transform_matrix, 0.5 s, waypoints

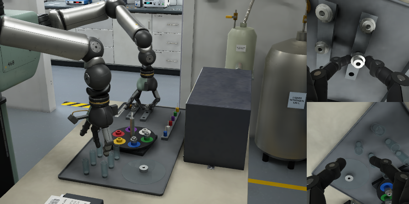R 586 -227 120, -1 0 -100, -78 62 1, 40, tips 0 -30 145, 23 101 131, 0 28 147, -23 101 131. L 558 281 45, 0 -1 -100, 97 25 0, 18, tips 0 19 144, 23 -91 138, 0 -17 146, -23 -92 138. Base. Camera 1036 -1081 670, -29 88 -38, 95 31 0
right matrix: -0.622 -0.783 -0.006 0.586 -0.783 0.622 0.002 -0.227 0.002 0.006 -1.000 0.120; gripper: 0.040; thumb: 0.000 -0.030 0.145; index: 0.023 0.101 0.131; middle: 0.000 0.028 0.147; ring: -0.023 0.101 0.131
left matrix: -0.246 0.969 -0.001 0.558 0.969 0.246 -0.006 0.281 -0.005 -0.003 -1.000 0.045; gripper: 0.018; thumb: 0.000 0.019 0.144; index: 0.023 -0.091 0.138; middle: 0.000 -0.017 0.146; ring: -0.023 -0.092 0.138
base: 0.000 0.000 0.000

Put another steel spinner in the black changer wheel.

right matrix: -0.622 -0.783 -0.006 0.586 -0.783 0.622 0.003 -0.228 0.002 0.006 -1.000 0.120; index: 0.023 0.103 0.129; middle: 0.000 0.027 0.147; ring: -0.023 0.103 0.129
left matrix: -0.259 0.966 -0.008 0.548 0.966 0.259 0.002 0.210 0.004 -0.007 -1.000 0.082; gripper: 0.004; thumb: 0.000 0.008 0.140; index: 0.023 -0.083 0.143; middle: 0.000 0.000 0.138; ring: -0.023 -0.080 0.144
